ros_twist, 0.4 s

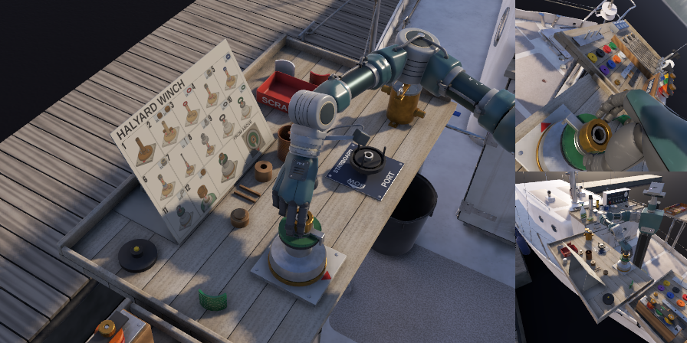R 533 -73 160, -1 0 -100, 25 97 0, 55, tips 16 12 125, 24 81 126, 6 82 125, -10 40 66, -21 39 60. Base. Camera 584 729 1094, 3 -70 -71, -100 -6 1

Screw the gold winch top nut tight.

twist: {linear: {x: -0.003, y: 0.001, z: 0.001}, angular: {x: 0.02, y: 0.00, z: 0.79}}
gripper: {position: 0.055}
thumb: {thumb_x: 0.000, thumb_y: 0.000, thumb_z: 0.000}
index: {index_x: 0.000, index_y: 0.000, index_z: 0.000}
middle: {middle_x: 0.000, middle_y: 0.000, middle_z: 0.000}
ring: {ring_x: 0.000, ring_y: 0.000, ring_z: 0.000}
little: {little_x: 0.000, little_y: 0.000, little_z: 0.000}
cmd_vel: {linear: {x: 0.000, y: 0.000}, angular: {z: 0.000}}
